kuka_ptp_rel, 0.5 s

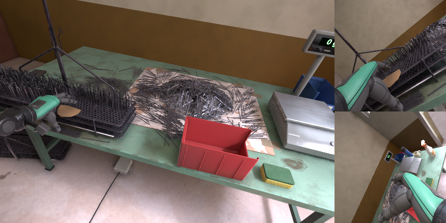R joints 22 62 47 144 68 -89 133, 401 -315 584, 81 59 -6, 54 -78 -31, 96, tips 15 -12 123, 21 106 124, 4 106 125, -13 107 122, -28 104 102. L joints -3 20 8 109 23 -30 -1, 547 323 81, 53 0 -85, -85 0 -53, 96, tips 15 12 123, 24 -105 125, 6 -106 125, -10 -40 67, -21 -39 59. Torso joints 227. Camera 120 -131 537, 79 13 -60, 24 -96 11

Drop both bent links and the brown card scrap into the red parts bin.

L: PTP_REL {A1 -4.42, A2 0.23, A3 -0.52, A4 -1.50, A5 1.80, A6 15.54, A7 -1.83}
L: GRIP(80.5)
L: SET_thumb({thumb_x 0.1, thumb_y -7.6, thumb_z 0.1})
L: SET_index({index_x -0.1, index_y 8.9, index_z 0.2})
L: SET_middle({middle_x -0.1, middle_y 9.2, middle_z -0.1})
